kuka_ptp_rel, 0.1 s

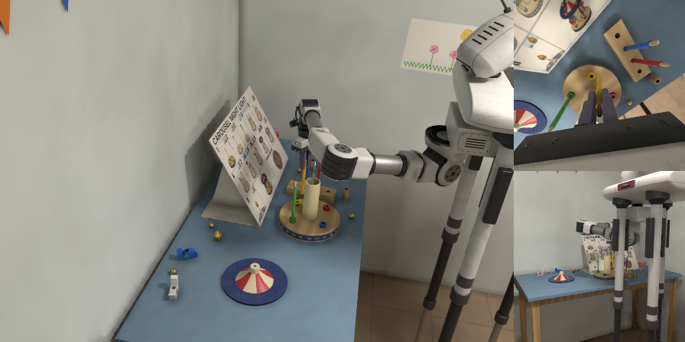R joints -36 100 86 110 79 90 -43, 678 -155 1006, 0 0 -100, -51 -86 0, 11. Torso joints 678. Base. Camera 508 1432 1912, 18 -84 -51, -97 -23 3

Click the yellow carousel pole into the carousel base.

PTP_REL {A1 -0.40, A2 -0.04, A3 0.01, A4 0.32, A5 0.04, A6 -0.05, A7 0.09}
GRIP(0.0)
